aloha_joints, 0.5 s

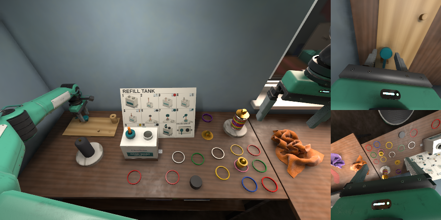R joints 106 57 -79 125 -69 104 -107, 430 -239 472, 0 0 -100, 1 100 0, 110. L joints 62 49 -76 37 -96 71 -96, 657 640 58, -1 1 -100, -99 -13 1, 52. Torso joints 736. Base. Camera 136 16 749, 69 13 -71, 18 -98 0
[1.085, 0.849, -1.326, 0.642, -1.670, 1.244, -1.674, 0.48, 1.842, 0.989, -1.374, 2.185, -1.201, 1.819, -1.876, 1.00, 0.736, 0.000, 0.000, 0.000]

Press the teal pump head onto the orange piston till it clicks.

[1.074, 0.833, -1.325, 0.613, -1.667, 1.229, -1.687, 0.48, 1.842, 0.989, -1.374, 2.185, -1.201, 1.819, -1.876, 1.00, 0.736, 0.000, 0.000, 0.000]
